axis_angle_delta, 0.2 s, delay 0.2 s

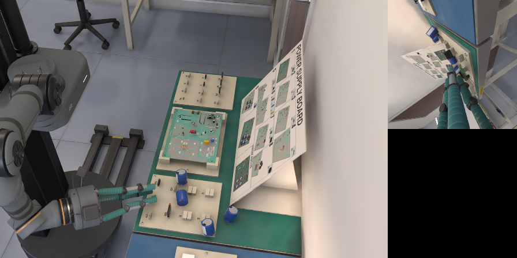R 447 -256 855, 85 50 -17, -5 -25 -97, 23. Base. Camera 655 -861 1775, -10 67 -73, 99 15 0

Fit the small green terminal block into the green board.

position: -0.1 -0.1 -0.7; rotation: 0.99 -0.09 -0.13 10.4
base: 0.0 0.0 0.0
